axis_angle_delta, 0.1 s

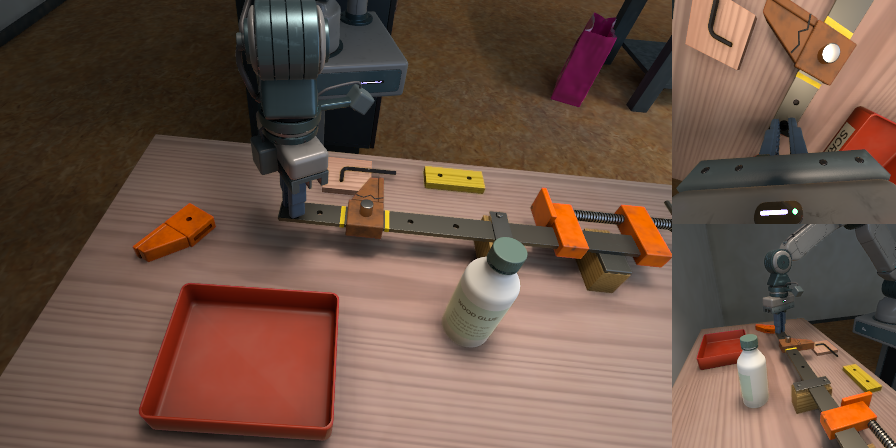R 631 -115 71, 0 0 -100, 96 27 0, 12. Camera 1030 -160 475, -65 18 -74, 20 98 5

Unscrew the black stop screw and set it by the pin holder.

position: 0.0 0.0 0.0; rotation: 0.00 -0.01 1.00 31.5; gripper: 0.9
